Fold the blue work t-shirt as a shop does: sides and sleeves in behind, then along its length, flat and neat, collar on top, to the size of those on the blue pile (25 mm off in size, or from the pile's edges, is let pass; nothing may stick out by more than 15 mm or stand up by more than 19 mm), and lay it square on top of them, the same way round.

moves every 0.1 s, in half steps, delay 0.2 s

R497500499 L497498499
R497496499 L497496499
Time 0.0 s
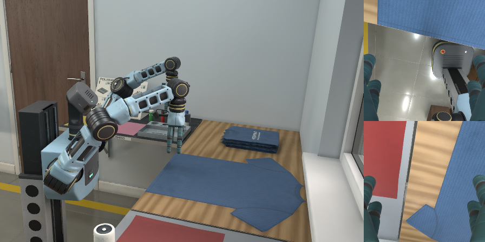C518 R497625563500600500505500600112t519434631i519566631m481566631r481434631e432600535 L488618672500600500496500400112t519566631i519434631m481434631r481566631e423600688

R496488497e503490501 L497488499e504490498
R496476497e503478501 L498476496e502476499
R496462497e502462499 L498462496e502462499
R497450499e503454501 L496450497e504452498
R497440499e505450506 L497438499e504446496
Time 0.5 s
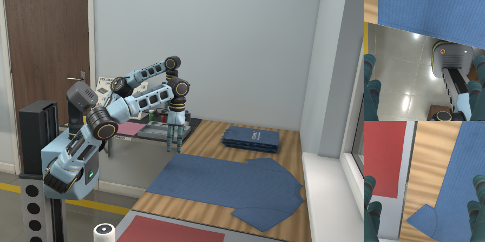C518 R497624563500600500505500600112t519434631i519566631m481566631r481434631e432599535 L488617672500600500495500400112t519566631i519434631m481434631r481566631e423599688

R499432498e507450510 L497432499e506442490
R499436498e505450506 L497436499e505444493
R496442497e504448503 L496440497e504446496
R497446499e503448501 L496444497e504446498
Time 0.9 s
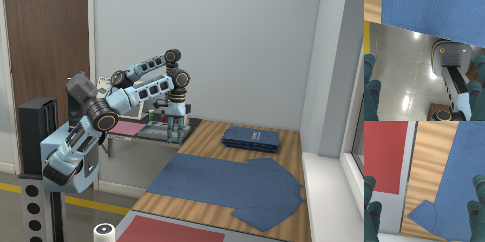C518 R497614563500600500505500600112t519434631i519566631m481566631r481434631e433590536 L488607672500600500495500400112t519566631i519434631m481434631r481566631e423590687

R497446499e503448501 L497444499e504446498
R497444499e504448503 L497444499e504446498
R496446497e503448501 L497446499e503448501
R496446497e503448501 L496446497e504448498
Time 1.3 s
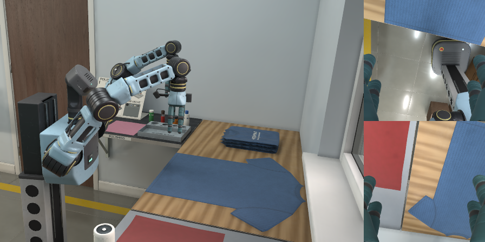C518 R497606563500600500505500600112t519434631i519566631m481566631r481434631e433581536 L488599672500600500495500400112t519566631i519434631m481434631r481566631e423581687

R496446497e503448501 L496446497e504448498
R497446499e504448503 L498444496e503446496
R497446499e503448501 L499446498e504446498
R497448499e503448501 L497446499e503448501
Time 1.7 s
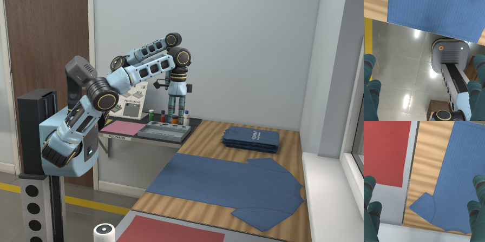C518 R497595563500600500505500600112t519434631i519566631m481566631r481434631e433572536 L488588672500600500495500400112t519566631i519434631m481434631r481566631e423572687

R496448497e503448501 L497446499e503448501
R496448497e503448501 L497446499e503448501
R496444497e503448501 L496446497e504448498
R496444497e504448503 L496446497e504448498
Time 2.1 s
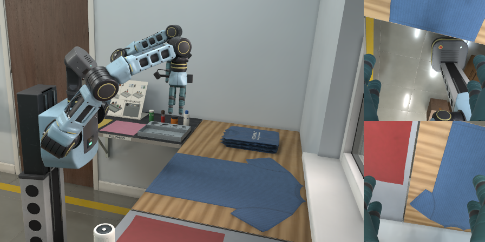C518 R497588564500600500505500600112t519434631i519566631m481566631r481434631e433563536 L488580672500600500495500400112t519566631i519434631m481434631r481566631e423563687

R496450497e502448499 L496450497e501448502
R497460499e499446494 L497458499e499450507
R497474499e499460494 L497472499e499464507
hold
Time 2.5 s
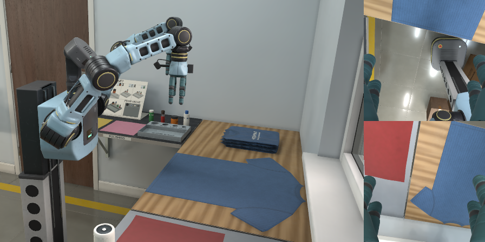C518 R497578563500600500505500600112t519434631i519566631m481566631r481434631e433554536 L488572672500600500495500400112t519566631i519434631m481434631r481566631e423554687

R498494496
hold
hold
hold
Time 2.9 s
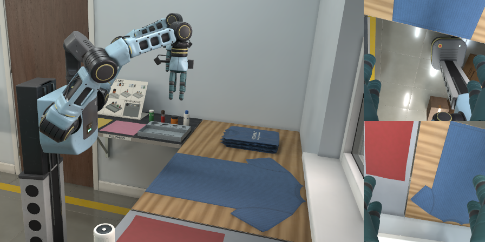C518 R497574564500600500505500600112t519434631i519566631m481566631r481434631e432549535 L488567672500600500495500400112t519566631i519434631m481434631r481566631e422549688

hold
R493500499 L496498497500502500500
R490504498 L497498499500506500500
R486512498e496498479 L501500502500514500500
R481518498e494498470 L502500504500520500500
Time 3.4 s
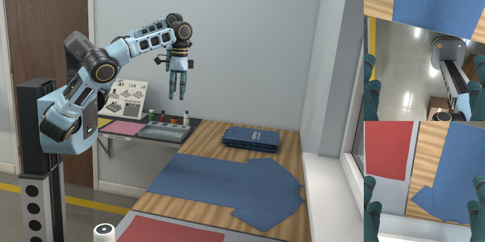C518 R497574563500600500505500600112t519434631i519566631m481566631r481434631e432549535 L488567672500600500495500400112t519566631i519434631m481434631r481566631e422549688

R475528499e490498458 L504502504500528500500
R470532499e489500452 L505502506500534500500
R466536499e490502449 L506504508502540499500e508504498
R464538500e493506450 L506504508502542499500e508502498
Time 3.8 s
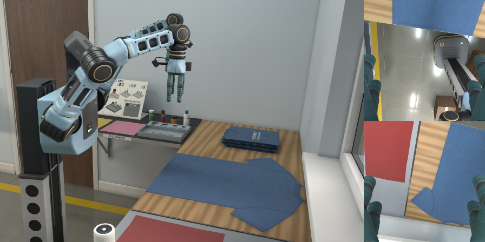C518 R495577564500600500505500600112t519434631i519566631m481566631r481434631e430548531 L489568673500600500485500401112t519566631i519434631m481434631r481566631e423550688

R462538501e490506454 L506504508500542500500e508502498
R464540500e494508456 L506504508500542500500e509504500
R464540500e494512458 L506504508499542498500e509506500
R464540500e494512462 L506504508499544498500e509506500
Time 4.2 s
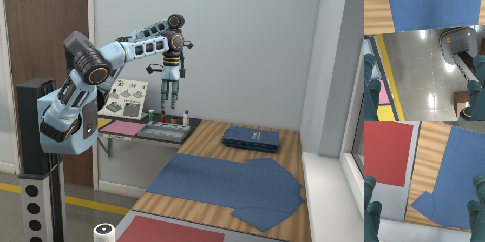C518 R490584564500600500505500600112t519434631i519566631m481566631r481434631e428548522 L490568675500600500462500407112t519566631i519434631m481434631r481566631e425550689

R464538500 L507504510500542500500e511506499
R464538500 L507504510500542500500e511504499
R464540500 L507504510502542499500
R464540500e495510471 L506504508502542499500
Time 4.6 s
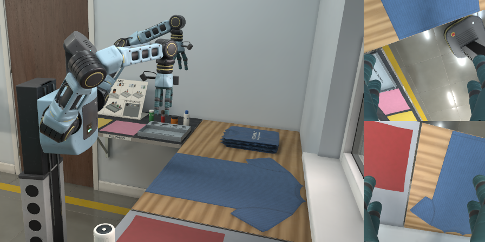C518 R485590564500600500505500600112t519434631i519566631m481566631r481434631e427549515 L492569676500600500443500418112t519566631i519434631m481434631r481566631e426551689

R464540500e502518468 L506504508500542500500
R464540500e502518468 L506504508500542500500
R464540500 L509506509500544500500e510504497
R464540500 L509504509500544500500e509502495
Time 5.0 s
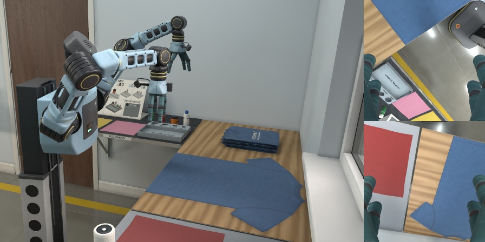C518 R478598565500600500505500600112t519434631i519566631m481566631r481434631e425551510 L494570678500600500422500437112t519566631i519434631m481434631r481566631e427552689

R462538501 L506504508500542500500e509504495
R462538501 L506504508500542500500e510506497
R464540500 L506504508500542500500e512506496
R464540500 L507504510502542499500e511506499
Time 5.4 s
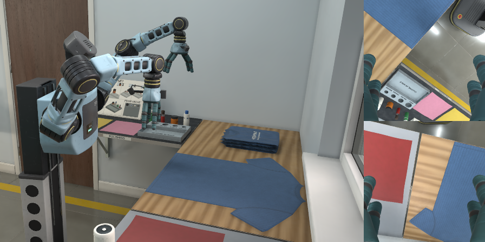C518 R473605565500600500505500600112t519434631i519566631m481566631r481434631e424552506 L495571680500600500409500459112t519566631i519434631m481434631r481566631e429553689

R464540500 L507504510502542499500e509506500
R464540500 L507504510499542498500e509506500
R464540500 L506504508499542498500e510506497
R464540500 L506504508500542500500e510506497
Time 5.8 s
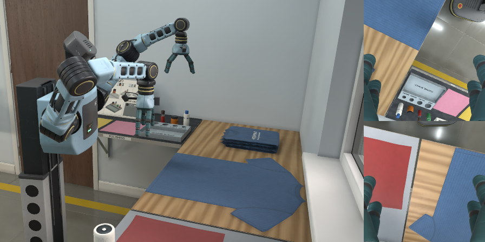C518 R467612565500600500505500600112t519434631i519566631m481566631r481434631e422553503 L497572682500600500402500482112t519566631i519434631m481434631r481566631e430554689

R464538500 L506506508500542500500e512506496
R464538500 L506504508500542500500e512506496
R464540500 L507504510500542500500e510506497
R464540500 L507504510502544499500e512506496
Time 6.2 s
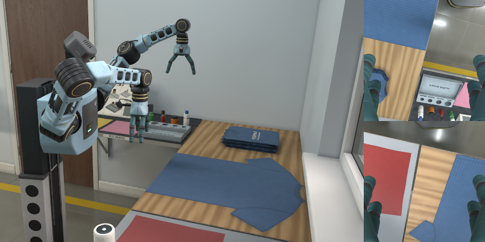C518 R462618566500600500505500600112t519434631i519566631m481566631r481434631e421554501 L499573683500600500400500507112t519566631i519434631m481434631r481566631e431555689

R464540500 L507504510502544499500e512506496
R464540500 L506504508502542499500e512506496
R465540502 L506504508500542500500e512504496
R465540502 L506506508500542500500e512504496
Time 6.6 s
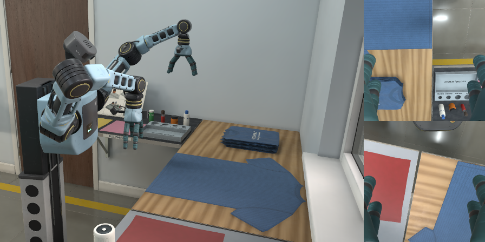C518 R456625566500600500505500600112t519434631i519566631m481566631r481434631e420554500 L500574685500600500405500532112t519566631i519434631m481434631r481566631e433556689

R464540500 L507506510500542500500
R464540500 L507504510500542500500
R464538500 L506504508500542500500
R467538501 L506504508500540500500
